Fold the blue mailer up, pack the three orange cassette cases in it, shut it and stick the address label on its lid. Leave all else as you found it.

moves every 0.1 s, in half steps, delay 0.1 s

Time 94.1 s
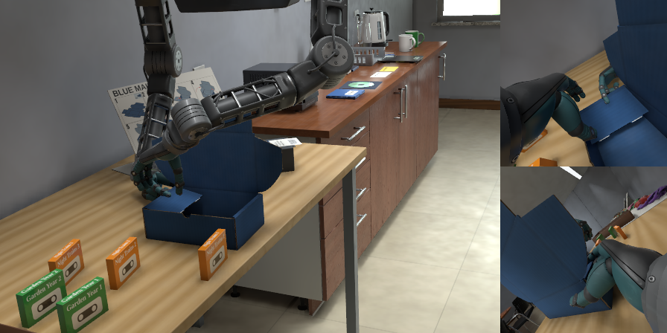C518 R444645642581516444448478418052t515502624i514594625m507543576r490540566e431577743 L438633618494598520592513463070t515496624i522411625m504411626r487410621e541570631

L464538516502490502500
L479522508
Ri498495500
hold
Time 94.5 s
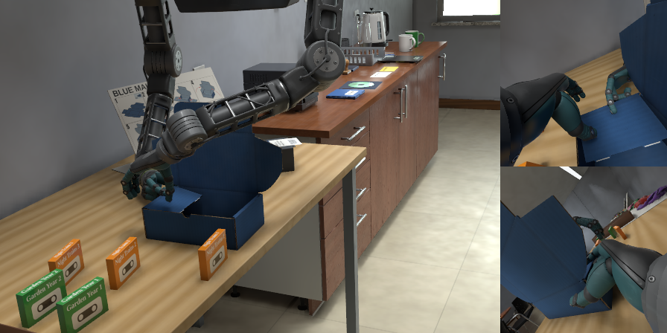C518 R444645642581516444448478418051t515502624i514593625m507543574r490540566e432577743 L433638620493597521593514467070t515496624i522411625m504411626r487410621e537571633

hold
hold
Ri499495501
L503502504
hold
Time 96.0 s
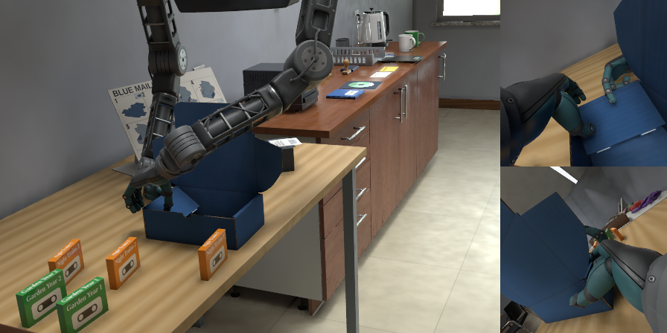C518 R445646641578517439443478421049t515502624i515589625m507543573r490540566e435577743 L432648620494597522591514462054t517488624i521419625m504419626r487418621e530570635

R498490502i499500500 L499536504t498501500i500505500m500505499r500505500e473492498
R496486503502502500500 L497534505i500505500m499505499r500505500e474488492
R492484503503500504500i500503500 L494532503i500505500m499505500r500505500e473488497
R489484506503500506500i501503500 L494526503i500505500m500504500r500505500e472490501
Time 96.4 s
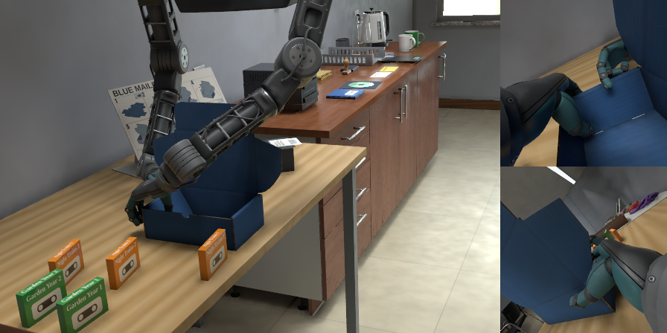C518 R444643641577517438442479421049t515502624i514588625m506543574r490540566e436576746 L432655620494597522591514461048t515488624i521425625m504425625r487424621e524568634

R493488505503502506500i501503500 L496516503i500505500m500504500r500505500e482492501
R498494500507502503500i501502500 Li500505500m500505500r500499500e493496497
R502496498508500501500 Li500505500r500499500
R502498498508500501500 Lt500494500i500502500m500501500r500501500
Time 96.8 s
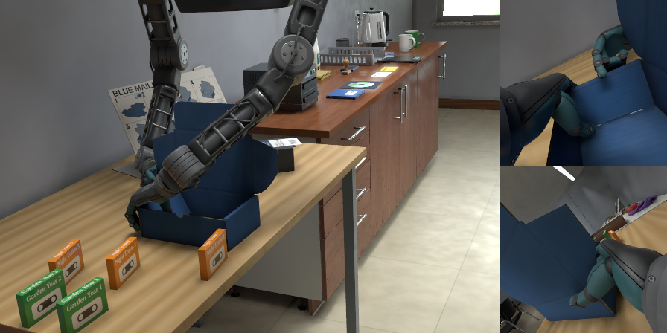C518 R443641642576522439442481421051t515502624i515591625m506543574r490540566e436574750 L431658621494597522591514461044t515489624i521430625m504429625r487427622e520566634

R502498498509502503500 Lt501478497i500509497m500504498e501496494
R504500497509502503500 Lt502463492i500517495m501508497r501505499
R504498497508500501500 Lt503460488i500522492m501511496r501506499
R502498498506500501500 L498500500t502472490i499520492e499496492
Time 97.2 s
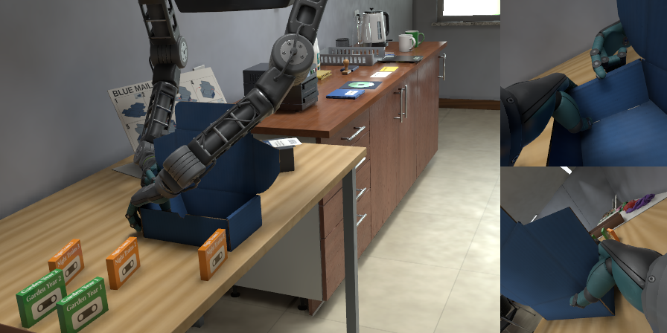C518 R443641641575527440441485420051t515502624i515592625m506543574r490540566e435573752 L431658621494597522591514461024t516473623i521435624m504433624r488430621e520566633

R500498498504500501500 Lt503471489i499526490m500514496r500504499
Lm500513497r500504499
Lt502475490i497521492m500510498
Lt501476489i492518493m500508498r500502500
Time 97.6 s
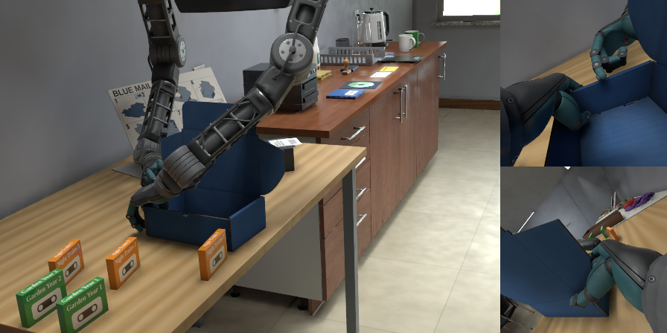C518 R443641641575529441442487420051t515502624i515592625m506543574r490540566e434572754 L431658621494597522591514461004t518464621i528447622m504443622r488436620e520565632

Lt501473488i491519492m500509497r500502500
Li494520491m500510497
R500500500 Lt504471487i498522490m501511496r500502500
Lt505470486i498523489m501511495r500502500
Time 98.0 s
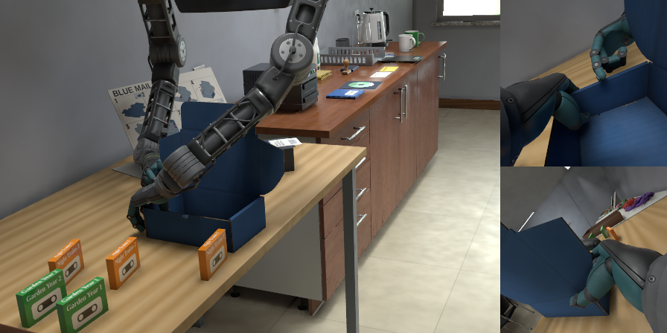C518 R443641641575529441442487420051t515502624i515592625m506543574r490540566e434572754 L431658621494597522591514461004t515465622i521447624m504445623r488438620e520565632

Lt505469486m501512495
hold
Lt505468485r500502500
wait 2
R499510496 Lm500512493r500502500
R497522492
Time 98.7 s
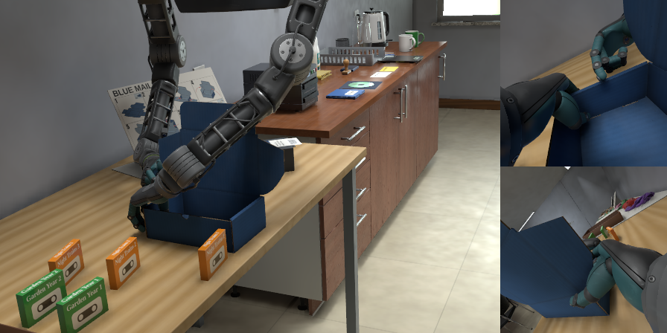C518 R444641641575529441442487420051t515502624i515592625m506543574r490540566e434572754 L431658621494597522591514461004t515465623i521448624m504446624r488441620e520565632

R497524492
R497524496 Li498522489m503513493r500502500
R498526500
R498530500i497501500
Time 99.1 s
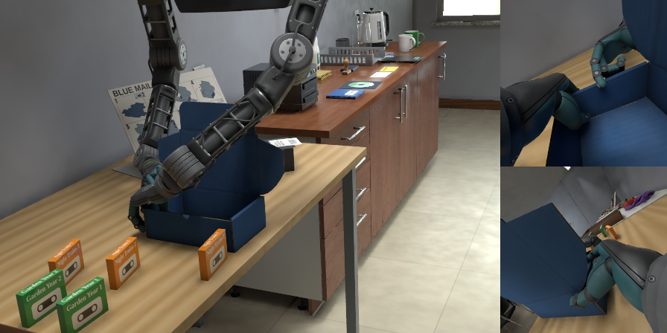C518 R443645640575528440442486420050t515502624i518591626m506543574r490540566e435574750 L431658621494597522591514461004t514465623i521448624m502446624r488442620e520565632

R500534502
R499536504 Lt506467484r500502500
R497532507i489499499
Ri486497499
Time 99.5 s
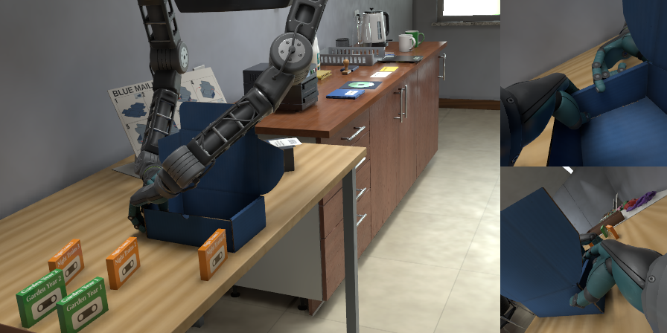C518 R443648639575527440442483420052t515502624i526594626m506543574r490540566e436576746 L431658621494597522591514461004t515466623i521448625m506447624r488443620e519565632

Ri483495499 Li498521489m499512492r500503499
Ri482494499
Ri481494499
Ri480493499
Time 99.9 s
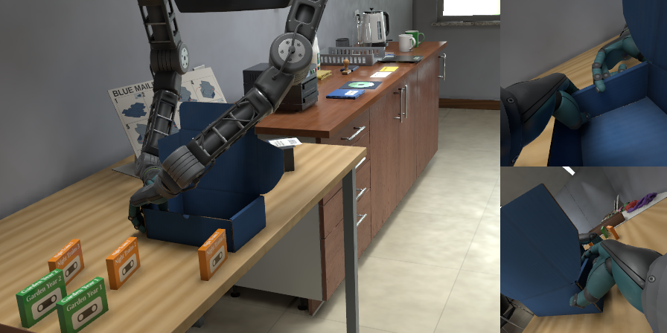C518 R443648639575527440442481420052t515502624i527594625m506543574r490540566e436576745 L431658621494597522591514461004t515466623i521448625m507447623r488444621e519565632

Ri478492499 Lt505471487i498518491m498511493
R497506507i477491499e484494515 Lt502487496i499508497m499505498r500501500
R497488507 L502498500t500501500i500499500m501499500r500499500
R497474507i479491499 L504496499t500503500i500497500m503498500r500497500
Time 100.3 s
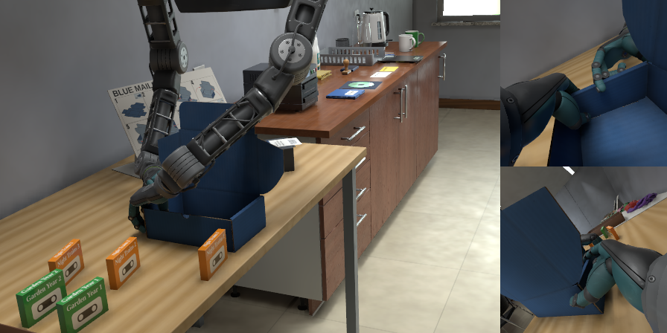C518 R443647639575528440442482420051t515502624i521593626m506543574r490540566e436576746 L431658621494597522591514461005t515467623i521448625m505446624r488444621e519565632

R497470509i486492498 L504494499t500504500i500496500m502496500r500495500e512496486
R479474522 L504476499t500514500i500486499m500489499r500488500e526492475
R447480535i494499498 L502450498t500517501i499478500m499483501
R424484543505502505500i500504499 L504436497t500510501i500483500m498485501r500488501
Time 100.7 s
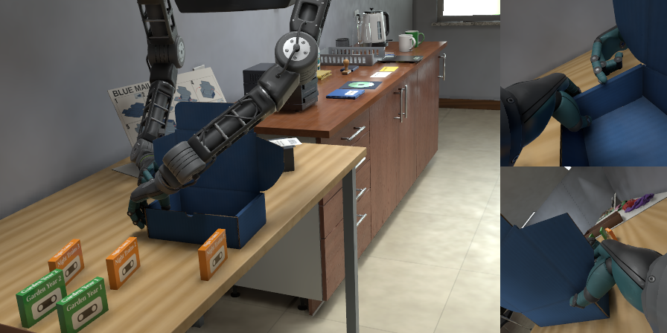C518 R440641642575529441442486420048t515502624i512586626m506543574r490540566e433573753 L431654620494597521591514461022t515475624i521438625m507438624r487435621e523565630

R416484545508502513500i502505500e453472543 L510430496t500502500m498491501r500492501
R407480540510502521500i503504500e445466546 L515426493t500498500i500499500
R403476535511502527500 L517426493m499499500r500498500
R435484521510500521500 L513448494
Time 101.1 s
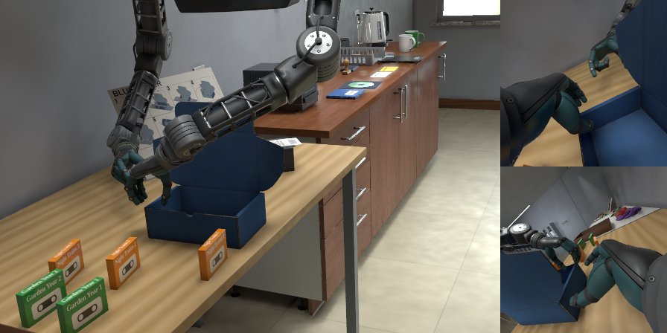C518 R420637652570541442442484420051t515502624i514591625m506543574r490540566e423566762 L434638619494598521591514461041t515481624i521425625m505426625r487425622e535562622

R477494508 L506480499
R498500500 L502498500
hold
hold
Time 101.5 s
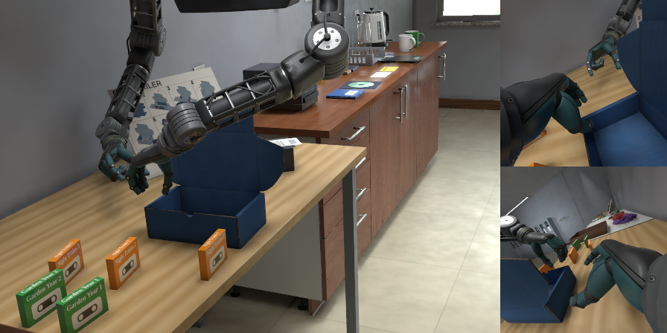C518 R414636654567548443444484419051t515502624i515591625m506543574r490540566e418563766 L435634619494597521591514461041t515481624i521425625m504426625r487425622e539560619

hold
hold
R500500498 L498500498
hold
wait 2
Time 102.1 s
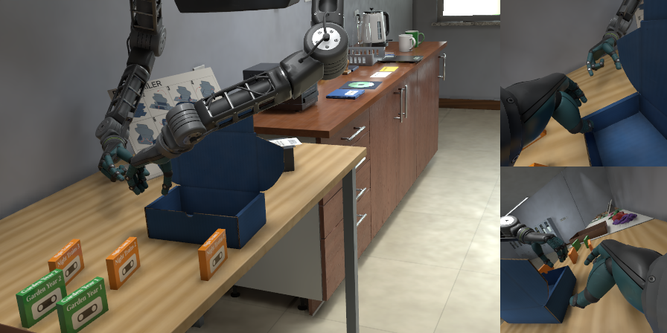C518 R414636654567548443443483419051t515502624i515591625m506543574r490540566e419563766 L435634619494597522591514461041t515481624i521425625m504426625r487425622e539560619

hold
Rt500499500i501502500m500500502
Rt500495501i502506501m500502517r500498509
Rt500490500i504511500m499519539r499507535
Rt500488499i505511499m498552547r497533553
Rt500491498i504507498m499555533r498560545
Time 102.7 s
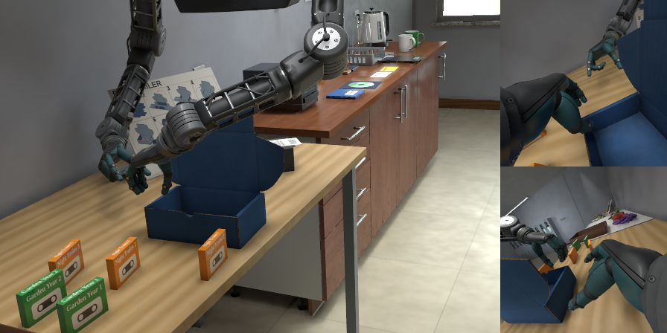C518 R414636654567548443443483419067t515494625i518601626m505551603r489540589e418563766 L435634619494597522591514461041t515481624i521425625m504426625r487425622e539560619

Rm500544512r499555522
Rm500521500
Rr500516498
R498500500500500502500t500503501i500499500m500497500r500501498
